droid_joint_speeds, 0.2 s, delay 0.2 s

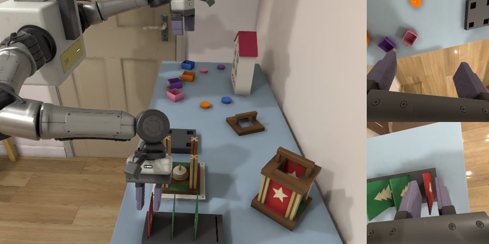R joints 101 76 -109 89 -117 89 105, 482 -638 116, 0 -51 -86, -100 0 0, 26. L joints 102 16 -76 85 100 -100 -128, 529 -1 322, 6 -13 -99, -36 -93 10, 94. Torso joints 503. Base. Camera 571 -1062 617, -3 83 -55, 100 5 1

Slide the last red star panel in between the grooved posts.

[-0.01, -0.01, 0.00, -0.01, 0.00, 0.01, -0.01, 0.73, 0.00, 0.00, 0.00, 0.00, 0.00, 0.00, 0.00, 0.00, 0.000, 0.000, 0.000, 0.00]
